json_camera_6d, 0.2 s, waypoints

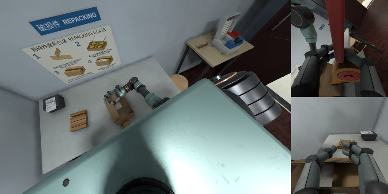R -273 26 693, -83 54 -12, -54 -76 36, 12, tips 0 -15 145, 12 14 146, -12 14 147. L -48 301 621, 66 -63 41, 25 70 67, 16, tips 0 17 145, 12 -17 147, -12 -15 146. Base. Camera 821, 0 -44 -90
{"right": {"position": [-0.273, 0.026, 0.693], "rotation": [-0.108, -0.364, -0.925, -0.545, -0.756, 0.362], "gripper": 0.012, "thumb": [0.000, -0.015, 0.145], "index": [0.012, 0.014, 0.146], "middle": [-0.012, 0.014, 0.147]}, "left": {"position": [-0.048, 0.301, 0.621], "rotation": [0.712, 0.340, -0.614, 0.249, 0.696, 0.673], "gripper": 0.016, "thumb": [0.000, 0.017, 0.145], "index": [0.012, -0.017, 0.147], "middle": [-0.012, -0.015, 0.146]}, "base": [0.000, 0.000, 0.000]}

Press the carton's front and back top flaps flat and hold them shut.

{"right": {"position": [-0.271, 0.036, 0.715], "rotation": [-0.115, -0.367, -0.923, -0.544, -0.754, 0.368], "gripper": 0.012, "thumb": [0.000, -0.016, 0.145], "index": [0.012, 0.014, 0.147], "middle": [-0.012, 0.014, 0.147]}, "left": {"position": [-0.054, 0.294, 0.627], "rotation": [0.705, 0.405, -0.582, 0.236, 0.640, 0.731], "gripper": 0.001, "thumb": [0.000, -0.006, 0.134], "index": [0.012, 0.004, 0.137], "middle": [-0.012, -0.001, 0.140]}, "base": [0.000, 0.000, 0.000]}
